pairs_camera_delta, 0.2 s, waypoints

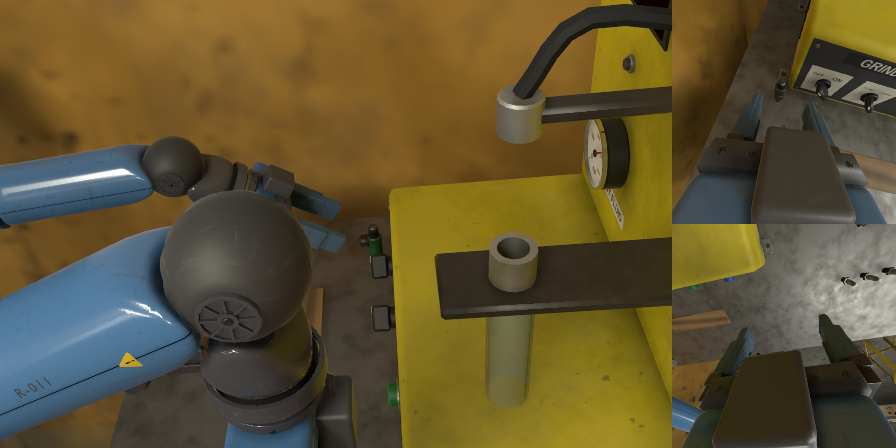R -23 190 518, 11 76 64, -2 65 -76, 94. L -6 1 1008, 87 32 37, 9 64 -76, 58. Camera 738, -12 -76 -64

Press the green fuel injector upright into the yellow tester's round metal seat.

R: position x=+0 y=+0 z=+0 | L: position x=+0 y=+8 z=+13 rotation rx=+0.1 ry=+2.5 rz=-3.7
